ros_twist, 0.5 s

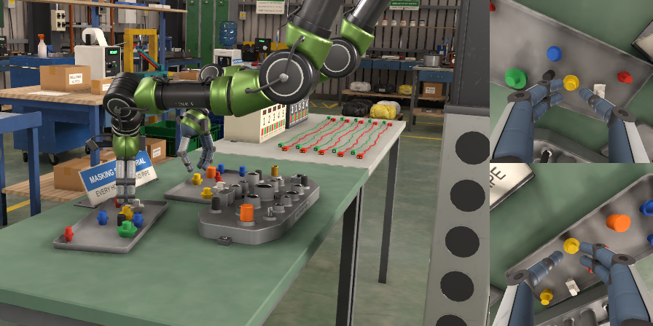R 604 -87 59, -2 -5 -100, -33 -94 5, 24, tips 0 -21 145, 12 20 146, -12 20 147. L 577 262 59, -3 4 -100, 58 -81 -5, 23, tips 0 21 146, 12 -20 147, -12 -20 146. Base. Camera -223 1313 430, 43 -88 -22, -90 -44 3

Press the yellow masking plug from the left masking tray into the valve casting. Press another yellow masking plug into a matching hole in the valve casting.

right_twist: {linear: {x: -0.001, y: 0.001, z: -0.029}, angular: {x: 0.00, y: 0.00, z: 0.00}}
right_gripper: {position: 0.024}
right_thumb: {thumb_x: 0.000, thumb_y: 0.000, thumb_z: 0.000}
right_index: {index_x: 0.000, index_y: 0.000, index_z: 0.000}
right_middle: {middle_x: 0.000, middle_y: 0.000, middle_z: 0.000}
left_twist: {linear: {x: 0.000, y: -0.001, z: -0.029}, angular: {x: -0.01, y: 0.02, z: 0.00}}
left_gripper: {position: 0.024}
left_thumb: {thumb_x: 0.000, thumb_y: 0.000, thumb_z: 0.000}
left_index: {index_x: 0.000, index_y: 0.000, index_z: 0.000}
left_middle: {middle_x: 0.000, middle_y: 0.000, middle_z: 0.000}
cmd_vel: {linear: {x: 0.000, y: 0.000}, angular: {z: 0.000}}
